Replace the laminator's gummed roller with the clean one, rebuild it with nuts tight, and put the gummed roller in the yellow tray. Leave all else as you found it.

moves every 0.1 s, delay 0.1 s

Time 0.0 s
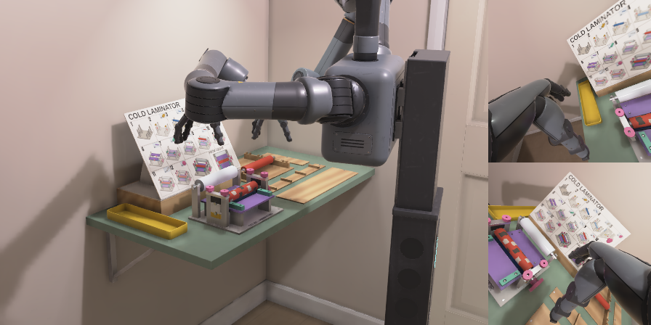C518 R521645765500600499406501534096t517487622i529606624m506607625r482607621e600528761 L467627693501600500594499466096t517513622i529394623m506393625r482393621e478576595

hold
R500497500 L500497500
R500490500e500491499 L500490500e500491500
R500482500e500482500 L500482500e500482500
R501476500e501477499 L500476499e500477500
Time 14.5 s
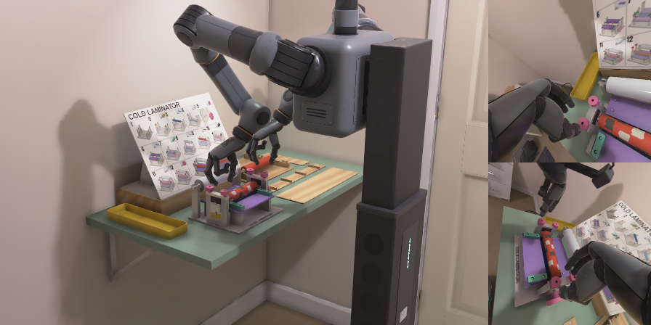C518 R514661751501600498400501496033t517522623i526571624m506572624r487540567e583549796 L482662706502600499599499517033t517478624i526428624m506429625r487460567e467543678

R502509495501527500500e497528505 L505507503500538501500
R501508496501518500500e500525504 L503507502500525500500
R500505497501509500500e500516502 L501505501500513500500
R499502498e500507501
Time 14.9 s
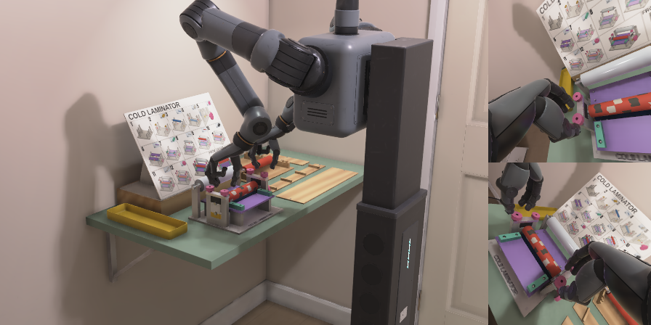C518 R515665749501600499403501525033t517522623i526571624m506572624r487540567e582559797 L484665707501600499597499475033t517478624i526428624m506429625r487460567e470541680

Re500503500
hold
hold
hold
R500505500 L499505499501500499500
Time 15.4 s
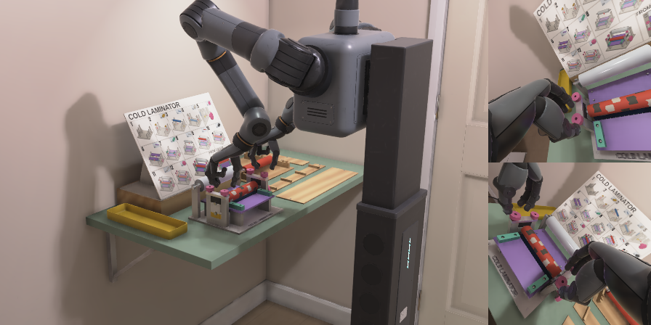C518 R515665749501600500403501525033t517522623i526571624m506572624r487540567e582559797 L484665707500600499597499475033t517478624i526428624m506429625r487460567e470541680

R500510500e502512501 L499510499
R500512500e504516501 L500512499
R500511500 L500510500
R500507500 L500506500
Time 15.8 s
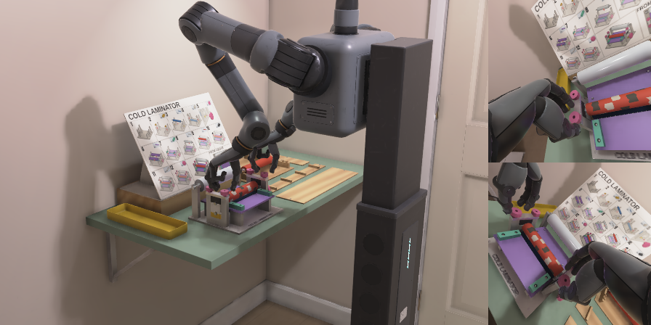C518 R515669749501600499403501525033t517522623i526571624m506572624r487540567e583565798 L483669707501600500597499475033t517478624i526428624m506429625r487460567e469545681

L500502500
hold
hold
R500501500t500502500i500498500m500498500e503504500 L500501500500499500500t500496500i500502500m500503500
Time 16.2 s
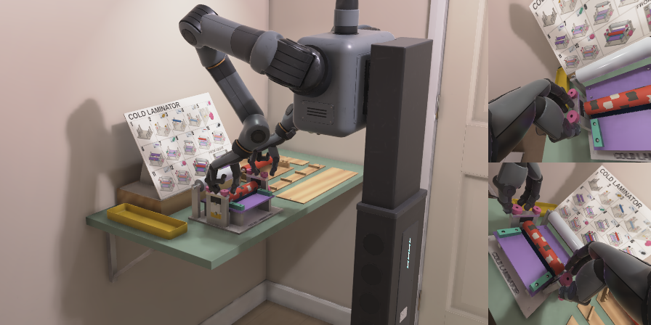C518 R515670749501600499403501525033t517522623i526571624m506572624r487540567e583565798 L483670707501600500597499475033t517478624i526428624m506429625r487460567e469545681

R500503501500499500500t500508500i499493500m500492500e504505500 L500503501t500494500i499507500m500505500
R500503501t500505500i500499500m500498500e503504500 L500503501500499500500t500494500i499509500m500505500
Rt502522494i499490498m500491497r500500498 Lt500495500i500504500m500505500
R500500500500499500500t500498500i500497500m500497500r500501500 L500501499500499500500t500496500i500504500m500505500
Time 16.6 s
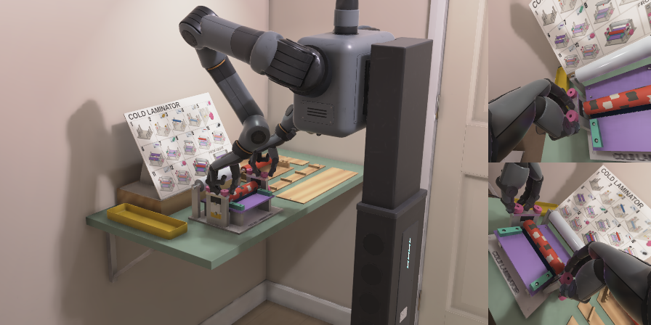C518 R515671749501600499403501524023t517527623i525567624m506567624r487540567e584567798 L483671707501600500597499476021t517473624i525435625m506434625r487460567e469546682

R499500500i500500501m500497501r500500501 Lt501492498i500504499m500504499r500500499
R499500501500498500500t501510498i500496499m500498500r500500501 L499500500500498500500t502477492i499512496m500510495r500500497
R500500501500494500500t504533487i499485495m500488494r500500497 L499500501500493500500t504466485i499518493m500515492
R500500501500476500500t507549472i498475489m500478488 L499500501500475501500t504468486i499517494m500514493r500500497
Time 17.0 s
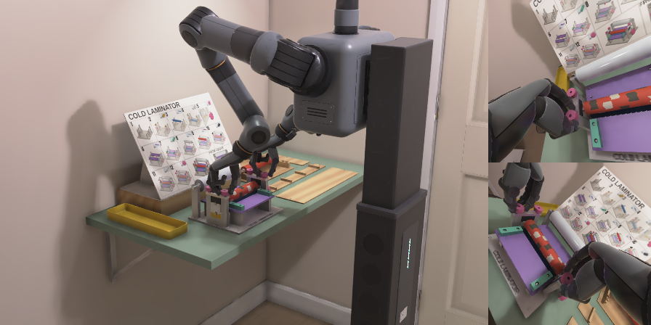C518 R515671749501600499402501521018t517529623i525565624m506562624r487540567e585566798 L483671707501600500598498479016t517470623i525437624m506437624r487460565e469547682

R498500501500456500500t508549470i498473488m500478488r500500497 L498500501500456501500t505467484i499517493m500514493r500500497
R497499501500446500500t507547471i498473488m500478488r500500497 L497500501500447500500t505465483i499518493m500515493r500500497
R497499500499444500500t507545474i498474489m500479489r500500497 L496500500500445499500t505468485r500500497
R497500500499445500500t507541478i498478491m500482491r500500497 L496500500500445499500t505470487i499516494m500514494r500500497
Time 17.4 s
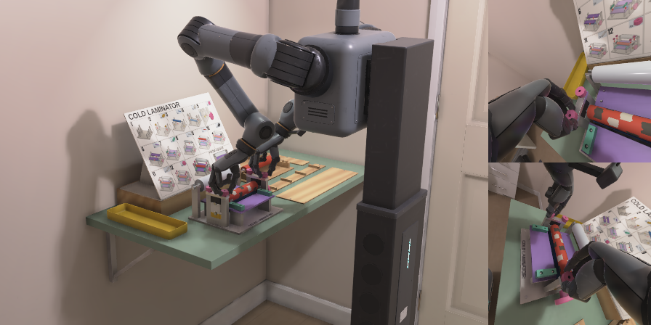C518 R515671749501600499405501468014t516532622i525564624m506561623r487541563e587562798 L484671708500600500595500532015t516468623i525437624m506437624r487460562e467555681

R498500500500445500500t506535483i499482493m500485493r500500497e482507500 L497500499499445500500t505473489i499515495m500512495
R498500499500445500500t505529488i499485495m500489495 L497500498500445500500t504476490i499513495m500511495r500499498
R498500498500444500500t504525491i499488496m500491496r500501497 L497500498500444500500t504478492i499512496m500509496r500499498e489518482
R499500498500444500500t503522493i499489497m500492497 L498500497500444500500t504480492i499511496m500508496
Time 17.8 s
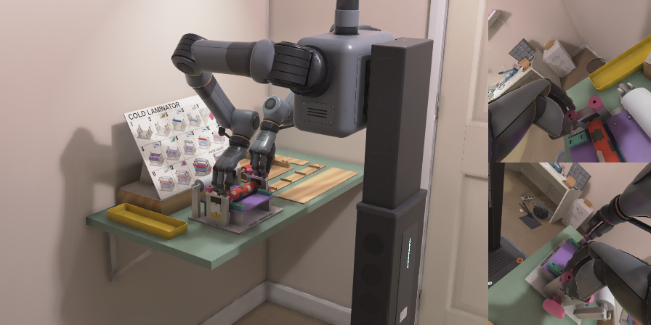C518 R515671749500600499459499409015t516531623i525564624m506561623r487541559e580564798 L483671708501600500541500591015t516469623i525437624m506437624r487459559e463565676

R499500497500444500500t502520493i499490497m500493497 L498500497500445500500t504479492m500509496r500499499
R500500497500445500500t502519494r500501499 L499500497500445500500t504477491i499512496
R500500497500445499500i499489497 L499500497500444500500t504471488i499515495m500512495r500499499
R501500497501445499500t503524491i499487496m500491496 L500500497500445500500t505467486i499517494m500514494
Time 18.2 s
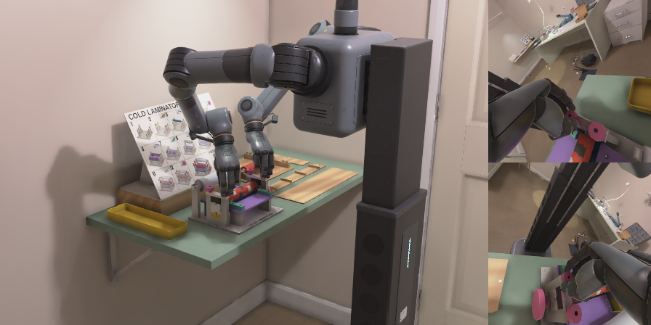C518 R514671749500600498549499413016t517531623i525564624m506562623r487542557e557567791 L483671707501600499451501587016t517470623i525437624m506437623r487458557e456573662

R501500497501444500500t503526490i499486495m500490496 L500500497500445500500t505467485e488504457
R501500497500444500500t503527489i499485495 L501500497501445500500
R502500498500444500500t503528489m500489496 L501500498501444500500t506469486i499516494m500513494
R502500498501445500500e470487475 L502500498500444499500t506470488i499515495m500512495
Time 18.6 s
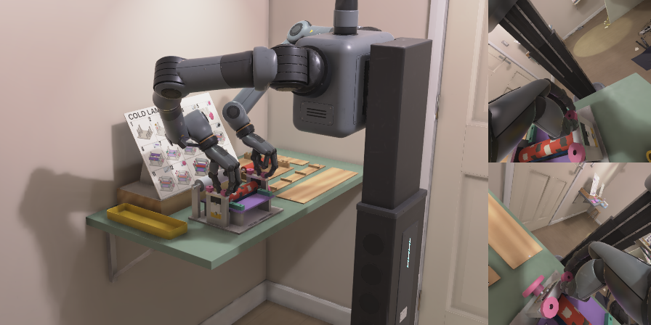C518 R514671749500600498597500477015t518531623i525564624m506561623r486542556e543564782 L483671707500600500403500523015t516469622i525438624m506437624r486457556e452574643

R502500498501445500500m500490495 L502500498500445500500t506472489i499514495
R502500499501444500500t502527489i499486495 L502500499500445500500t505473489m500511495
R502500499500444500500t502524491i499487496m500492496 L502500499500445500500t505475490i499513495m500510495e503488462
R502500500500446499500 L502500500501446500500t504476491m500509496
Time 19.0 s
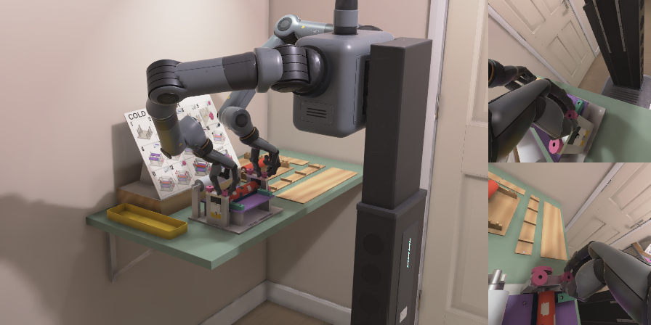C518 R515671749500600498583501556015t517531623i525564624m506561623r486542556e533557773 L483671707501600499417500444015t517469623i525437624m506437624r486457556e452571625

R502500500501447500500t502523492 L503500501501447500500
R502501500501450500500e489479481 L504499502501450499500t504473490i499514495m500511496
R501501501500454500500t501523492 L504499503501454499500t505472488m500511495e498459541
R501500501499453500500 L502498504500453500500t506471488m500511495e500479534
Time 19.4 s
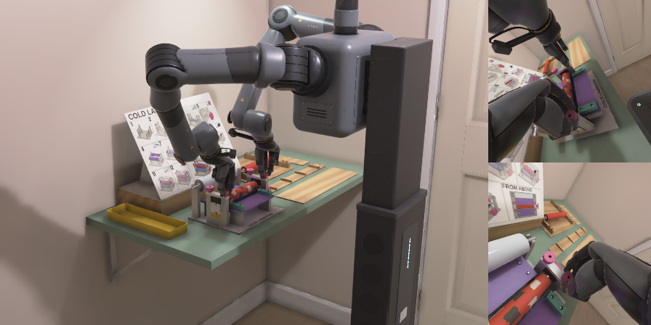C518 R515671749501600499522500598015t517531623i525565625m506562623r486542556e529549765 L484671707502600500479501402016t516470623i525438624m506438623r486457556e452557632

R500500501500449500500 L500498503499449501500i499512496m500510496e499507513
R500501500500456500500 L499499501499457502500t506471489i499511496m500509496e498524497
R500501500500477500500t503522492i499488496m500492497 L499500500499477501500e499521492
R499501500t503521492 L499500500t505474490m500508496
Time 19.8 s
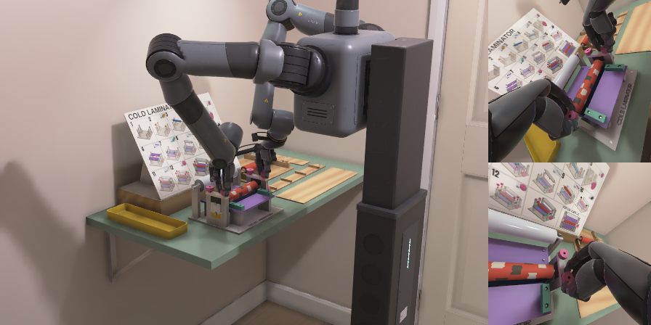C518 R516671749501600499458501591016t516531623i525564625m506562623r486542556e528543760 L483671707501600499542499409015t517470623i525438624m506438624r486457556e451562633

hold
Rt503522492 Lt503475491
Rt503524491i499487495m500491496 Lm500508497
Rt503525490m500490496
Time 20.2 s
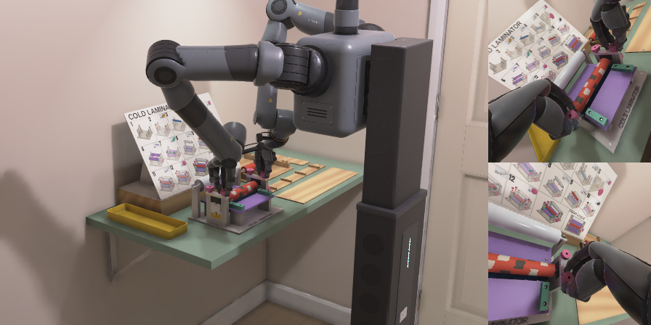C518 R516671749502600499457501590016t516531623i525564624m506562624r486542556e528543760 L483671707502600499544499410015t518470623i525438624m506438623r486457556e451562633

hold
Rt504527489i499485495m500489495
R499500501t502516495i499492498m500494498 Lt502486496i499507498m500505498
R499499501500501500500t500501500i500499500m500499500 L499499500500502501500t500499500i500501500m500501500e500503493
R499498501501503500500t500499500i500501500m500501500 L499499500500504501500t500501500i500499500m500499500e501504492
R499498501501506500500t500499500i500501500m500502500 L499498499500505500500t500501500i500499500m500498500
R499497500500516500500t500499500i500502500m500502500 L499498500500515499500t500501500i500498500m500498500
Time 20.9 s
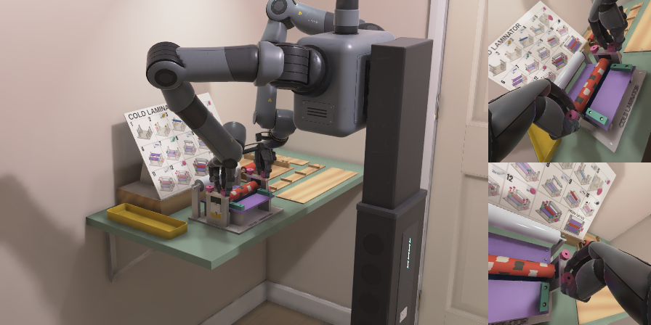C518 R515671749502600500460501592020t516528623i525565624m506563624r486542556e528543760 L483670707501600499540499408019t518472623i525436624m506437624r486457556e452563630

R499497501500534500500t500499500i500503500m500503500 L499498501501534500500t500502500i500498500m500497500
R499499501500549500500t501495500i500505500m500506500r500499503 L499498501501549500500t499506500i501494500m500494500r500501503
R499500501500554500500t501495499r500499505 L499499500500555500500t499506499i500495500r500501505
R500501502500554500500t501496500r500500506 L499500499499555499500t499504500r500501505
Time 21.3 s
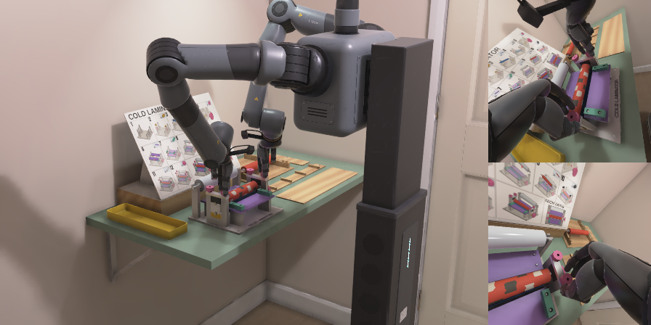C518 R515669749501600500514500599028t516525624i526569624m506568624r487542558e529549766 L483669708500600500487500401028t518476624i526431625m506432624r487458558e452560626

R501501501500555500500m500502500r500499506 L499501499499555499500t499501500r500501506
R502500501499555500500t500500501r500499505 L501500500500555499500t499499500m500499500r500501505
R503500501499555500500t500501500 L502500500500555499500r500501504
R502501501499554500500m500500501 L501499501499555500500t500499500
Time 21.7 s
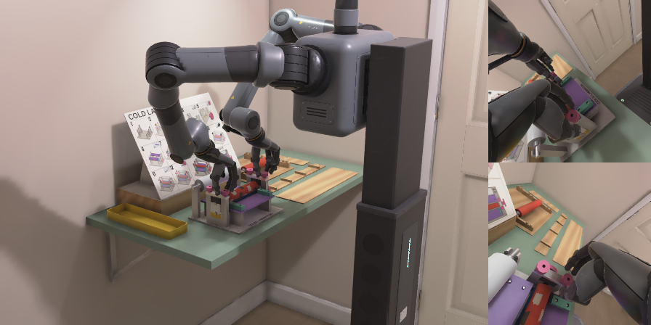C518 R515669749501600500576499565033t517522624i526571625m506571624r487541565e533556772 L483670707501600500425501434033t517479623i526429625m506430624r487459564e452564630

R502501501500554500500r500500501e521514521 L501499501499555500500r500500501
R502500501500554500500 L501500501499555500500
R502500500499554500500 L502500500500555500500
R502500499499554500500 L502499500500555500500
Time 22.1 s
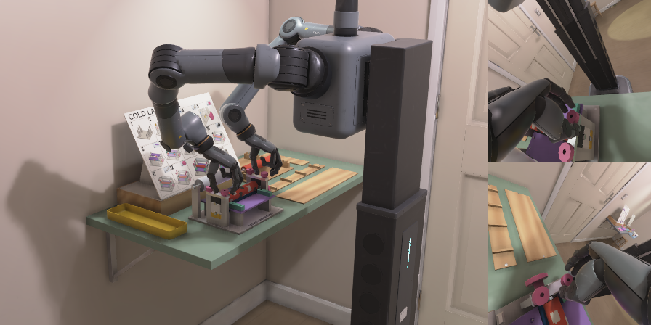C518 R515670749501600500599499489032t517523623i526571625m506571625r487540566e542563781 L483670708501600500401501510032t517478623i526429625m506429624r487460566e452567648

R503500499500554500500e535503522 L502499500499555501500
R502500499500555501500 L502499499499555501500
R502501499500555501500 L501500499499555501500
R502501498500554501500 L501500499499556501500
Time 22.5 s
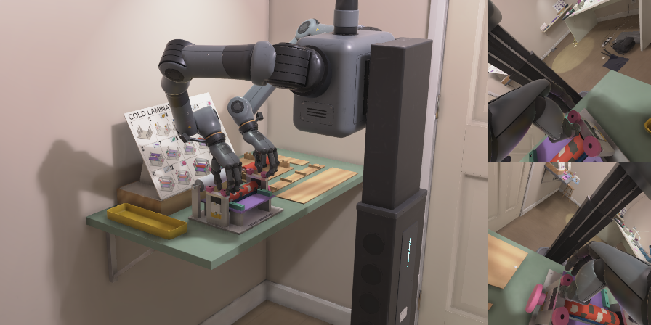C518 R515669749501600499551499414032t517523623i526571625m506571625r487540567e562565793 L484669707502600501448500586032t517478623i526429625m506429624r487460566e459565670

R501500498500554501500 L501500499500555500500
R500499498500555501500 L501500499500555500500e517482525
R500499498500554501500 L500499498500555501500
R500500498500554501500 L500499499500555501500
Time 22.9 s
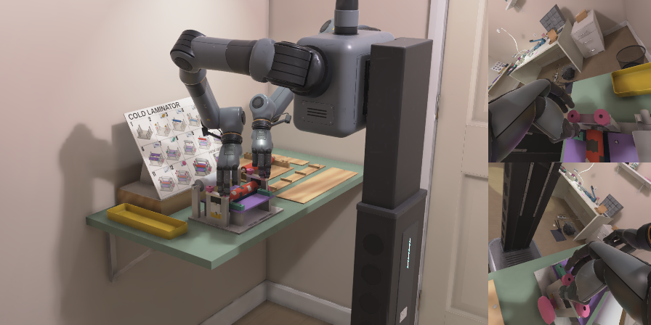C518 R515669749501600500471500404032t517523623i526571625m506571625r487540567e580563797 L484669707502600500528499596032t517478623i526429625m506429624r487460566e466558680

R500500497500554501500 L500500499500555501500
R499499497500554501500 L500500499500554501500
R498499497500555501500e504495500 L499500499500554500500
R498499498500555502500e507512501 L499500500500554500500
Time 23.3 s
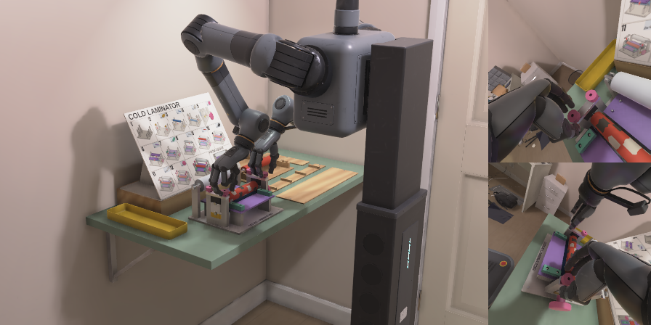C518 R515670748502600499416501446032t517523623i526571625m506571625r487540567e586560798 L484670707501600500584499554032t517478623i526429625m506429624r487460566e470551685

R501500500501555500500e507527501 L500499501500555500500
R502499501502544500500 L501499501500544500500e514481506
R502499500502522500500 L501499500500522500500
R500499499501506501500
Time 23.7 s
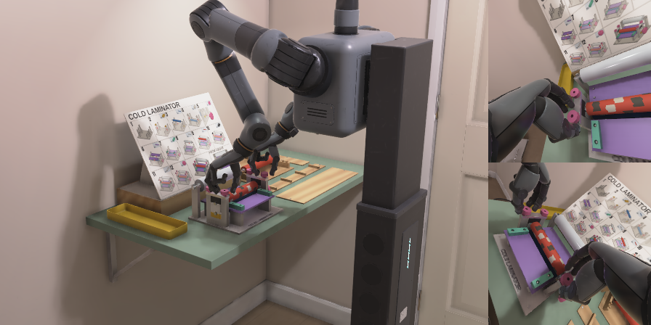C518 R515670749501600498403502523032t517523623i526571625m506571625r487540567e587568798 L484669707501600499597499476032t517478623i526429625m506429624r487460566e477541688

hold
hold
L501500500
hold
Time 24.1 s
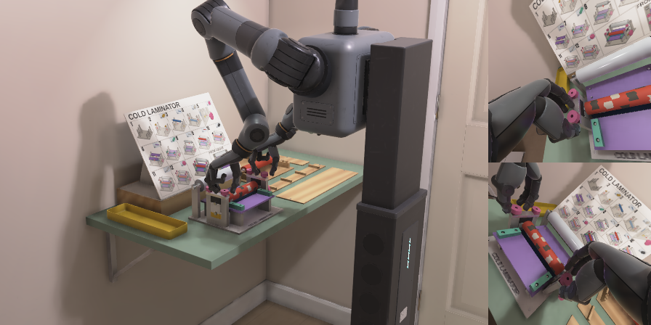C518 R515670749501600499403501525032t517523623i526571625m506571625r487540567e587568798 L483669707501600499597498475032t517478623i526429625m506429624r487460566e477541688

R500499499
hold
hold
R499502499t500502500i500498500m500497500 L499502500t500499500i500502500m500501500
R499503500500499500500t500505500i500495500m500494500 L499503500t500493500i500505500m500507500
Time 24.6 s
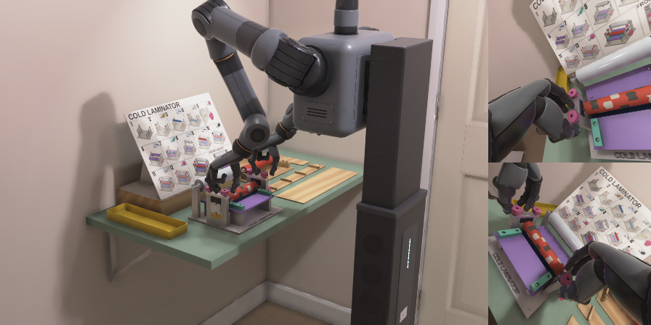C518 R515670749501600499403501525032t517523623i526571625m506571625r487540567e586569798 L484669707501600499597499476032t517478623i526429625m506429624r487460566e477541688

R499503500 L500503500501499501500t500491500
R500502500500499500500t500504500i500495500m500494499 Lt500496500i500505500m500504500
R500500500500499500500t500504500i500495500 L500500501500499500500i500505500m500504500
R500500501500499500500t500499500i500501500m500499500 Lt502482494i499509497m500508497r500500499
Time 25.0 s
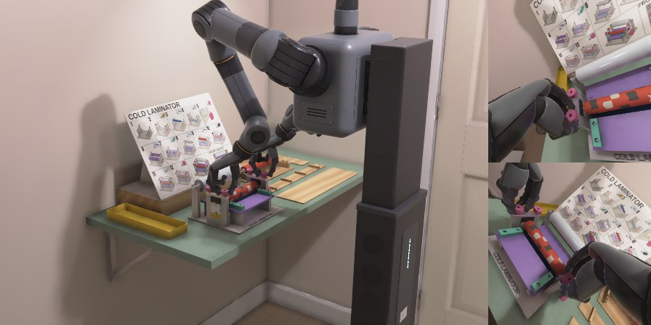C518 R515671748501600499403501524021t517527624i525565625m506564625r487540567e586569798 L483670707500600500597499477020t516472623i525434625m506435624r487460566e477542688

R500500501500498500500t502520494i499492497m500490496r500500499 L500500500500498500500t505463483i499518493m500516492r500500497
R500500501500494500500t505538482i499482493m500481491r500500497 L500500500500494500500t507456477i498521491m500519490
R500500501500476500500t507547473i498477490m500476487 L499500501500475500500t507459479m500518491r500500497
R499499501500456500500t506544475i498479491r500500497 L498500501500456500500t508457475i498523490m500519489r500500497
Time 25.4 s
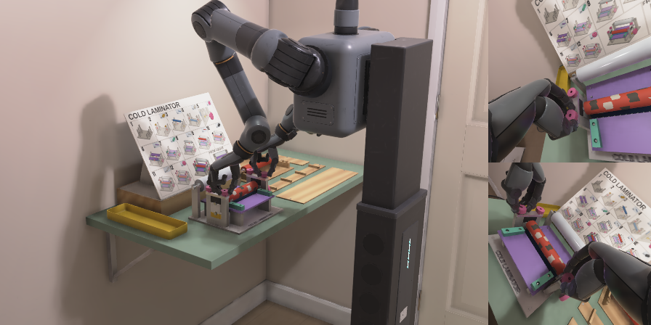C518 R515671748501600499402501519016t518530623i525562624m506563624r487541565e587568798 L484671707501600500598499481015t516469622i525436624m506438623r487460564e476543688

R498499502500446500500t505542476r500500497 L497500501500447500500t508459477i498522491m500519490r500500497
R498499501500444500500t504539480i498481493m500478489r500500497 L497500501500445500500t507463481i498519492m500517491r500500497
R498499501500445500500t503534484i499484494m500481491r500500497 L497500500500445499500t506468485i499517494m500514494r500500497
R498499500500445500500t502528488i499487495m500484493r500500497e473500498 L497500499500444499500t505472488i499514495m500512495
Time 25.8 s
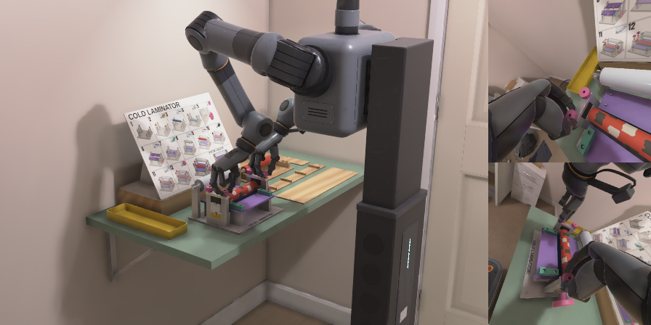C518 R515671749500600499420500440015t517531623i525562624m506563624r487541561e585561798 L484671708500600500580500559015t516468622i525436624m506438623r487460560e469554684

R497500500500445500500t501522492i499490497m500487495 L497500499500445500500t504476491i499512496m500510496r500499498
R498500499500444499500t501518494i499493498m500490496r500501498 L497500498500445500500t504478492i499511496m500509496
R498499499500444499500t500515495i500494498m500491496r500501498 L498500498500444499500t504480493i499510497r500499499e484516479
R498500498500445500500 L498500497500444499500t504480493m500508497r500499499
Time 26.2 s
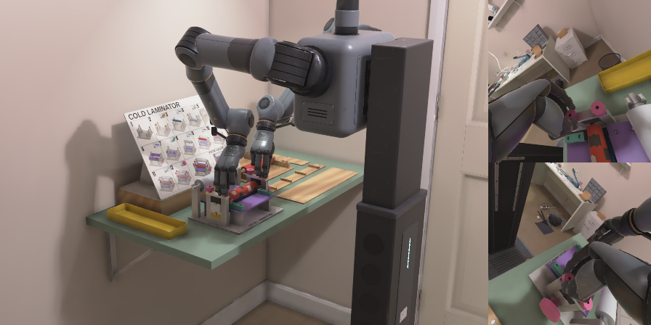C518 R515670749500600499489499401016t517530623i525562624m506563625r487541558e570563795 L483670708501600500511500599016t516469623i525436624m506438624r487459558e463562677

R498500498500445500500t501518495i499493498m500489496r500501499 L499500497500445500500t504476491i499512496m500510496r500499499
R499499498500445500500t501526491i499489497m500486495 L499500497500445500500t504473489i499514495m500511495r500499499
R499499497501444500500t503534485i499485495m500482492 L499500497500445500500t504471487i499515494m500512494
R499500497501444499500t503533486r500501500 L500500497500445500500t505467486i499518494m500515493
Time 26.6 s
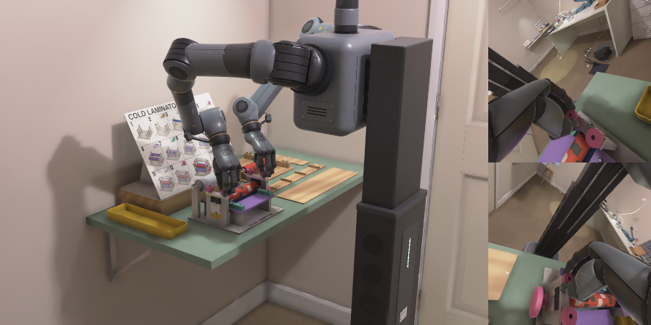C518 R515670749500600498565499424016t517530623i525561624m506563625r486542557e551563788 L483670708501600500434501575015t516469623i525436624m506438623r486458556e456567663

R499500497501445499500t502530487i499488495m500485492e461492473 L501500497500445500500t506466485m500516493
R500499497500445500500t501527490i499489496m500486494 L501500497501444500500i498519494e489498451
R501499497500444500500t501523492i499491497m500488495 L502500497501444499500t506467485i499518493
R501500497500444500500t500521493i499492497 L502500498500444499500t505470487i499516494m500514494
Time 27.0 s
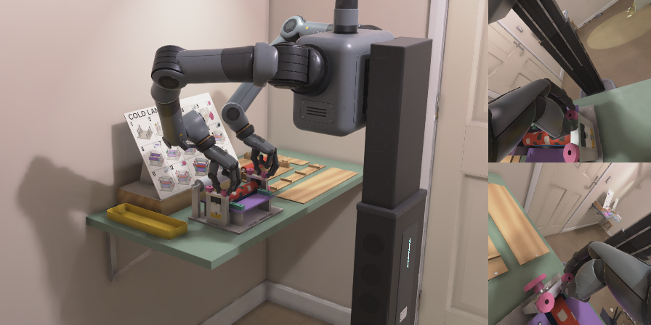C518 R515670749500600499600500497016t517530623i525562624m506563625r486543557e537560777 L483670707500600500400500503015t516469623i525437624m506438623r486457556e451567643

R501500497501445499500t500519494i500493498m500490496 L502500499500445500500t505473489i499514495m500512495
R502500497501445500500t500517495 L502500499500445500500t504475491i499513496m500511496
R502500498500444500500i500494498 L502500499501444500500t504476492i499512496m500510496
R502500498500444499500t500518494i500493498e486478475 L502500500501444500500t503477492
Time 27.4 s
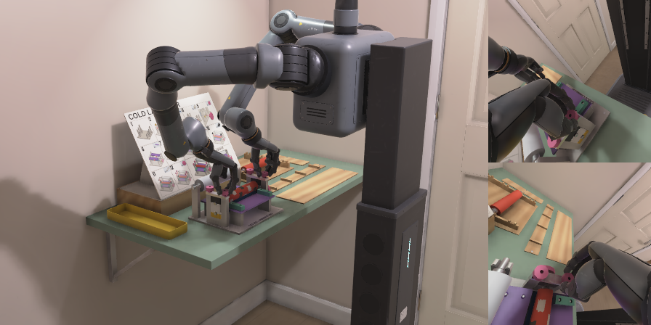C518 R515670749501600500570500571016t517530623i525562624m506563625r486543557e530553768 L483670707501600499430500428015t517469623i525436624m506438624r486457556e452564627

R502500499500444499500t500520493i499492497m500489495 L503500501500445500500t503478492i499512496m500509496
R502500499500444500500t500522493i499491497m500488495 L502500502501445500500t503480493i499511497m500508497e499491507
R501500499500444500500t500524491i499490496m500487494 L501500502501444500500i499510497e500516496
R501499499500449500500t501525490i499489496m500486493 L500500500499448501500t504477493e501533490
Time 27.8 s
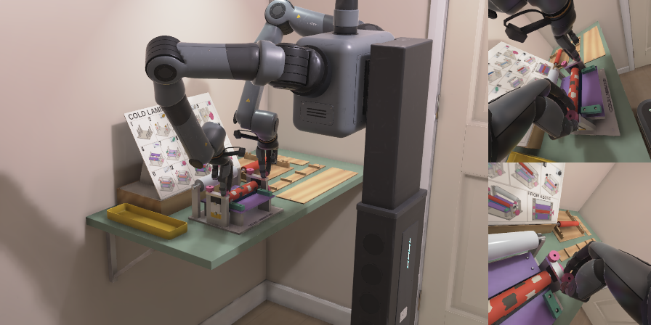C518 R515671749501600500495500600016t517530623i525562624m506563625r486543557e526543758 L483670708502600501505500400016t516471623i525437624m506439624r486457556e452562626

R501500499500468499500i499490497 L499500499499468501500
R501500500500488499500t502525490 L499501499500488501500t504476492i499511496m500508496
Rt502526490i499489496m500485493 Lt503478492
Lt503479493i499511497m500508497
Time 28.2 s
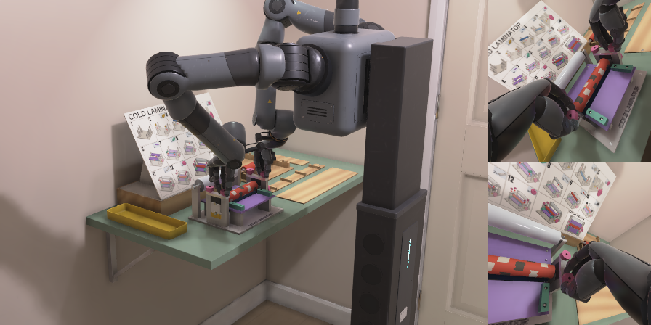C518 R515671749502600500457501590016t517530623i525562624m506563625r486543557e526541755 L483670707501600500543499410016t517470623i525436624m506439624r486457556e452569625

Rt501520493i499491497m500489495 Lt502484495i499508498m500506498
R501499500500501500500t500507498i500497499m500496498 L499500500500501500500t501495498i500503499m500502499
R501499500500502500500t500499500i500501500m500501500 L499500500500503500500t500501500i500500499m500499500
R501498500500504500500t500499500i500501500m500501500 L499499500500504500500t500501500i500499500
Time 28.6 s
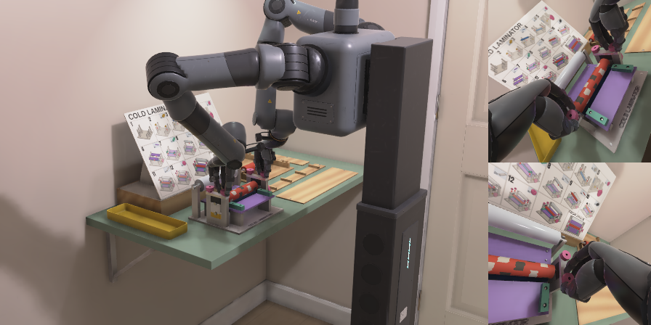C518 R515670749501600500458500591017t517529623i525562624m506564625r486543557e526541755 L483670707501600500542500409017t517471623i525436625m506438624r486457556e452569625

R500497500500510500500t500499500i500502500m500501500 L499497500500509500500t500501500i500498500m500498500
R500497500500527500500t500498500i500502500m500502500 L500497500500527500500t500501500i500498500m500497500
R500498500500544500500t500495500i501506500m500506500r500499501 L500498501500545500500t500505500i500495500m500494500r500501502
R500500501500553500500t500495500i501507500r500499505 L499499500500553500500t499506500m500494500r500501505
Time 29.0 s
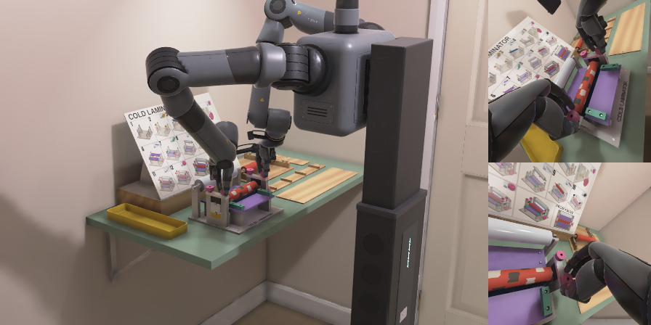C518 R515669749501600500496500600025t517526623i525567624m506567625r486543557e527543759 L483669707500600500505500400024t517474623i525432625m506434624r486458557e453563623

R499501502500555500500r500499505 L499499501500555500500r500502506
R500501502499554500500i500502500r500499505 L501500501500555499500t500502500m500497501r500502506
R501500501499554500500r500499505 L501500501499555499500r500501505e497501530
R502500501500554500500r500499504 L501500500499555500500t500499500r500500504
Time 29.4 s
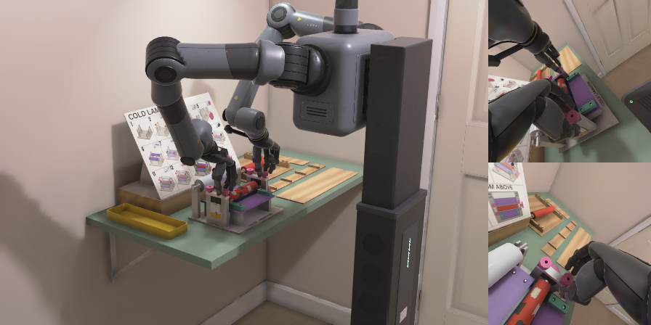C518 R515669749501600500563500578033t517523623i526572624m506571625r487541563e529550766 L483669708501600501438501422033t517478623i526429625m506429625r487460563e452560628

R502500501500554500500r500499503 L501499500499555500500
R502500501499554500500 L502499501499555499500
R502501501499554500500e522511523 L502500501499555500500
R502501501500554500500 L502500501500555500500
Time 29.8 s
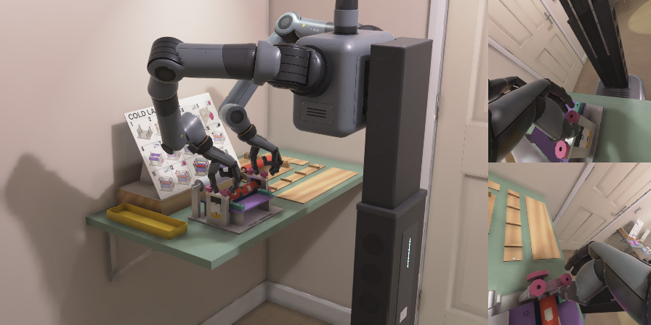C518 R515669749501600499600499507033t517522623i526571624m506571625r487540566e536558776 L483669707501600500400501492032t517477623i526429625m506429625r487460566e452562644

R502500500500555500500 L502499500500555500500e513499549
R502500499500555501500 L502499500499555500500
R502500499500554501500 L502500500499555501500
R502500499500554501500 L502500499500555501500
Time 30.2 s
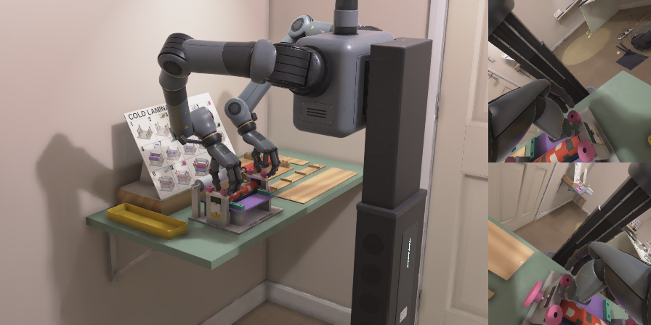C518 R515669749501600499566499425033t517522623i526571624m506571625r487540566e553562789 L484669708501600501433501575032t517477623i526429625m506429625r487460566e458562668

R502500499500554501500 L501500499500555501500
R501500498500554501500 L501500499499555501500e522487533
R501500498500554501500 L501500499499556501500
R501500498500555501500 L501499499500556500500
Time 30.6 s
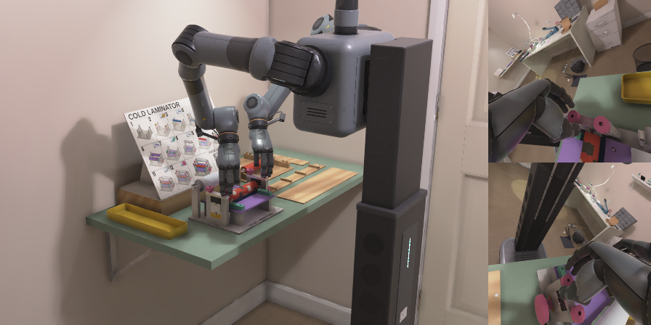C518 R515669748501600500500500400033t517522623i526571624m506571625r487540566e567562795 L484669707501600500499500600032t517477623i526429625m506429625r487460566e464558678

R500500498500555501500 L501500499500555500500
R499500498500554501500 L500500499500555501500
R499500498500554501500 L500500499500555501500e523477517
R499499497500554501500 L500499499500554500500
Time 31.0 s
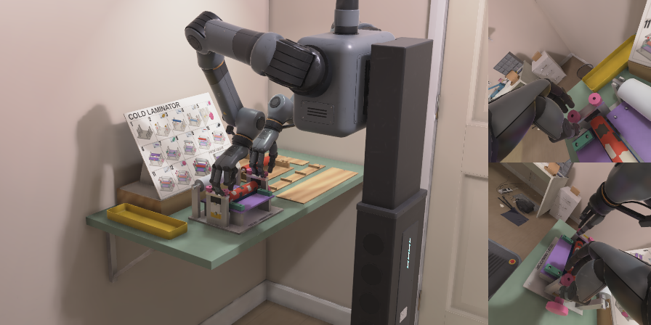C518 R515669748502600499420501440033t517522623i526571624m506571625r487540566e586560798 L484669707501600500580499560032t517477623i526429625m506429625r487460566e474548688

R499499497500555501500e513512501 L500499499500554500500
R499499499501555501500e511526502 L500500500500554500500
R501499501501551500500 L501500500500551500500e506488500
R502499500501531500500 L501500501500532500500
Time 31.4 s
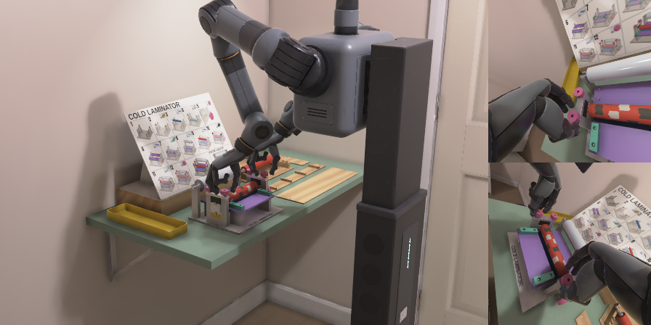C518 R515670748502600498400502507033t517522623i526571624m506571625r487540566e589565798 L483669707501600499600499493032t517477623i526429625m506429625r487460566e481541691

R500499498502511501500 L500500500501511500500e497500497
hold
hold
R500500500
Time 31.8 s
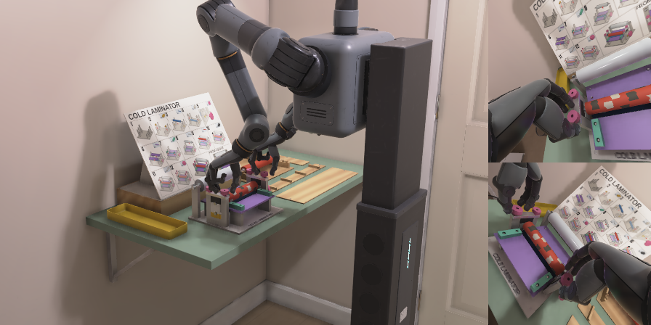C518 R515669748501600499403501525033t517522623i526571624m506571625r487540566e588569798 L483669707501600500597499475032t517477623i526429625m506429625r487460566e480539690

L501500500
Rt500505500i500496500m500494499 L500501500t500495500i500505500m500506500
R499502500500499500500t500509500i499491500 L499503500500499500500
R499503501t500504501m500494500 L499503501i500505500m500506500
